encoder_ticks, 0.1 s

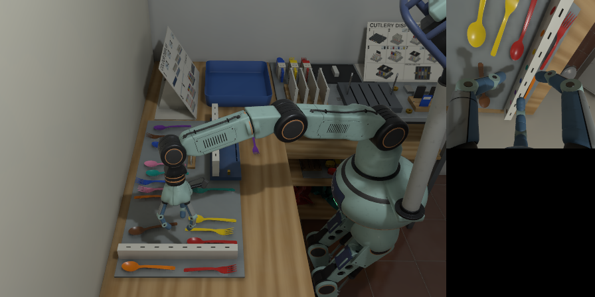R joints -17 63 33 11 78 -68, 646 263 971, -6 22 -97, 12 97 21, 57, tips 0 -37 146, 32 18 147, -32 19 147. Torso joints 303. Base. Camera 530 1086 1973, -1 -76 -65, -100 0 2
1850,2767,2426,2179,2935,1271,57,0,-37,146,32,18,147,-32,19,147,303,0,0,2048

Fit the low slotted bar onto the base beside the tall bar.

1821,2798,2392,2188,2893,1227,57,0,-37,146,32,18,147,-32,19,147,303,0,0,2048
